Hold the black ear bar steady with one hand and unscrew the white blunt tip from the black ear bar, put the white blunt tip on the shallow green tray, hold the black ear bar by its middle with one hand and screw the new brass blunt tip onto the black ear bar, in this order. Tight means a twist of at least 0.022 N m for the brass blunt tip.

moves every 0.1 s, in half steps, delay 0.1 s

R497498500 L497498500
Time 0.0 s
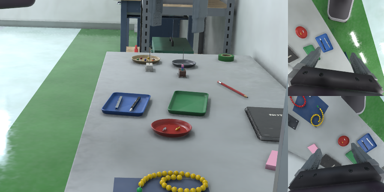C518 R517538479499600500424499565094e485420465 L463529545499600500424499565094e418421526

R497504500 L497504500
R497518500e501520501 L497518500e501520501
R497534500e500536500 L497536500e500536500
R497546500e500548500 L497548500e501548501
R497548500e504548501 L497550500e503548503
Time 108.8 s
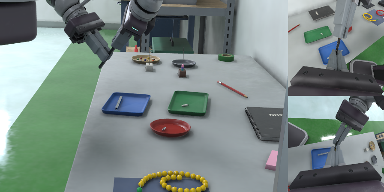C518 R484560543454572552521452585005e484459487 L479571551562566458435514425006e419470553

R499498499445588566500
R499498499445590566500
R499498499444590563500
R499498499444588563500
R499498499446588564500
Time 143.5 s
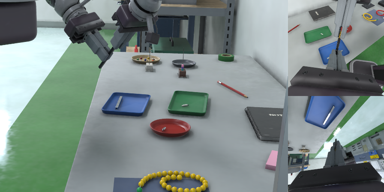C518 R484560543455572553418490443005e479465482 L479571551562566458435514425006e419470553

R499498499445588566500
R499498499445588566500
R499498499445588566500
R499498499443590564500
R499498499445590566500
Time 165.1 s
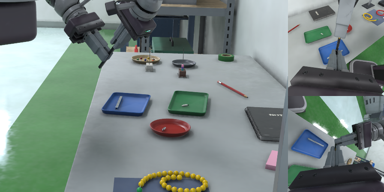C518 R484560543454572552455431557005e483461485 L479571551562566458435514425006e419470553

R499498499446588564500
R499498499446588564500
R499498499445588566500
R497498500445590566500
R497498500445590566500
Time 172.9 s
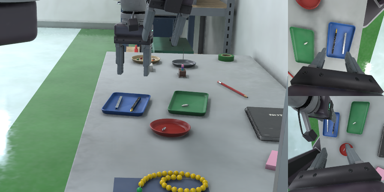C518 R510551516480595523597517515060e487441478 L495580549501600497402501520061e443477532

L495478503
hold
L497498500
hold
hold
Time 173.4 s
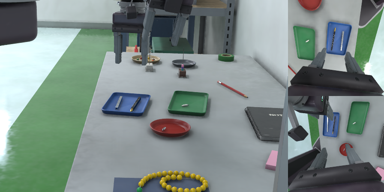C518 R511551516480595523598517515060e487441478 L494574550500600497402501520061e442473532

hold
hold
hold
hold
hold
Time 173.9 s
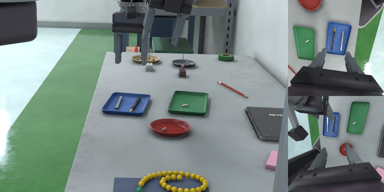C518 R511551516480595523598517515060e487441478 L494574550500600497402500520061e442473532

hold
hold
hold
hold
hold
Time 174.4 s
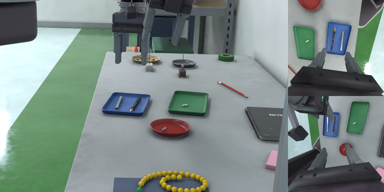C518 R511551516480595523598517515060e487441478 L494574550500600497402500520061e442473532

done
